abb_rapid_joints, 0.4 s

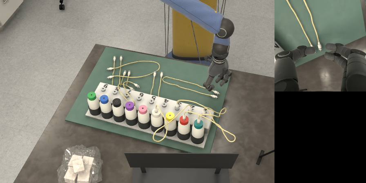R joints 98 4 -114 76 -69 12 29, 846 108 63, 2 -1 -100, -69 72 -2, 26, tips 0 -25 158, 15 23 160, -15 24 160. Torso joints 784. Base. Camera 2120 -38 1548, -63 -13 -77, -10 99 -8
MoveAbsJ [98.0,4.2,-114.0,76.3,-69.0,11.6,29.2], vmax, fine, tool0;
g_MoveTo 26.4;
Set_thumb [0.0,-25.3,158.4];
Set_index [15.2,23.5,160.0];
Set_middle [-15.2,23.6,160.1];
Set_torso [784.4];
Set_base [0.0,0.0,0.0];

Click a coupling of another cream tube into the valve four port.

MoveAbsJ [95.2,4.6,-114.1,75.0,-68.1,10.9,30.5], vmax, fine, tool0;
g_MoveTo 26.3;
Set_thumb [0.0,-24.7,159.0];
Set_index [15.2,23.4,159.9];
Set_middle [-15.2,23.7,160.0];
